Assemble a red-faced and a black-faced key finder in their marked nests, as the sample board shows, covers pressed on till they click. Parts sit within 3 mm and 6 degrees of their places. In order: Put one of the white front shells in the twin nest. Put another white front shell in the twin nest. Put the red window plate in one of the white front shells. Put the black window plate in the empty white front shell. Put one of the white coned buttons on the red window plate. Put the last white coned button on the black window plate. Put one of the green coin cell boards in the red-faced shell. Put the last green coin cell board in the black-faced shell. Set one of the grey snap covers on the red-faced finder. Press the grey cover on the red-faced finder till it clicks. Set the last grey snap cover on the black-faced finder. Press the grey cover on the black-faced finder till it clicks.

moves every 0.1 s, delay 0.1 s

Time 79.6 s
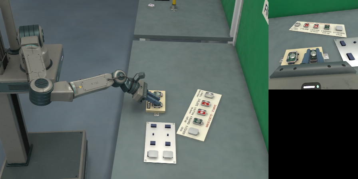C537 R531769580583555493491500400019e404725545

R500501500
hold
hold
R500500500500500500503
hold
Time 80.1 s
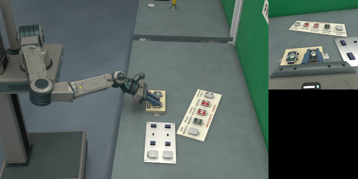C537 R531769580583555493491500400019e404725546

hold
hold
hold
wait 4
R500492500
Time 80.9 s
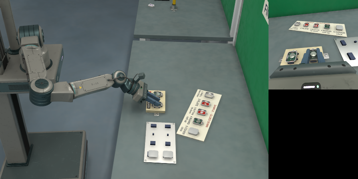C537 R531770580583555493491500400022e404725546

R500485496
R502482482e496482496
R503484466500500500523e489480494
R504490453e490479495
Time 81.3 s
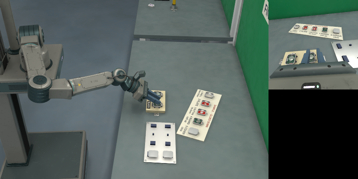C537 R532764575583555493491500400027e403720545

R504496448e492479496
R505501446e494477497
R505502446500499500500e500475499
R505501446
